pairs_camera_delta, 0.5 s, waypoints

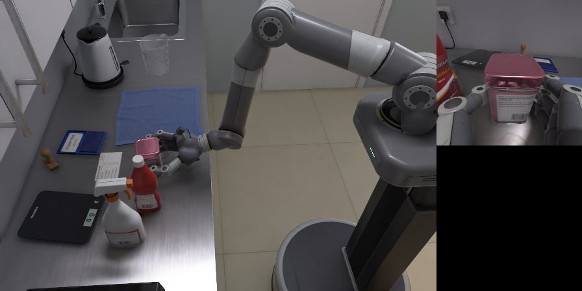R -224 48 1220, -95 29 9, -15 -71 69, 69, tips 0 -44 176, 30 56 178, 0 48 178, -30 48 178. Camera 963, -1 -69 -72

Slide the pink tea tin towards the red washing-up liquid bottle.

position x=+4 y=+1 z=+1 rotation rx=-0.1 ry=+0.1 rz=+0.0 grip=+7 thumb thumb_x=+0 thumb_y=-4 thumb_z=+0 index index_x=+0 index_y=+4 index_z=+0 middle middle_x=+0 middle_y=+4 middle_z=+0 ring ring_x=+0 ring_y=+4 ring_z=+0
